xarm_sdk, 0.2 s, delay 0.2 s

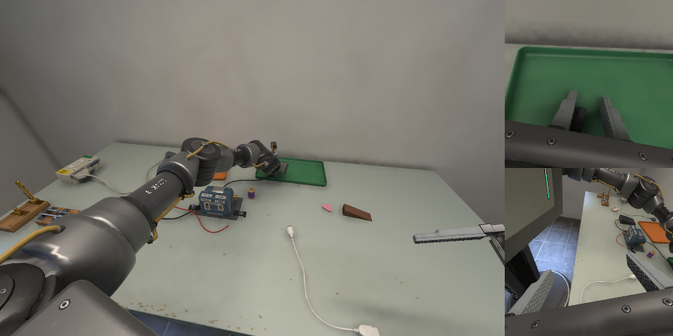R 340 -143 297, -20 86 -46, 85 39 36, 110. L 850 247 19, 76 0 -65, 0 -100 0, 36. Base. Camera 128 38 576, 72 35 -60, 44 -90 0
right.set_servo_cartesian([339.9, -143.2, 296.7, 142.3, -54.1, 147.0])
right.set_gripper_position(850)
left.set_servo_cartesian([849.8, 247.2, 19.4, -179.8, -49.2, 0.2])
left.set_gripper_position(277)
base.move(0.0, 0.0, 0.0)

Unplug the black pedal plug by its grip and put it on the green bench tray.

right.set_servo_cartesian([340.1, -143.1, 296.7, 142.2, -54.1, 147.0])
left.set_servo_cartesian([842.4, 247.1, 57.8, -179.7, -49.0, 0.1])
left.set_gripper_position(323)
base.move(0.2, 0.0, 0.0)
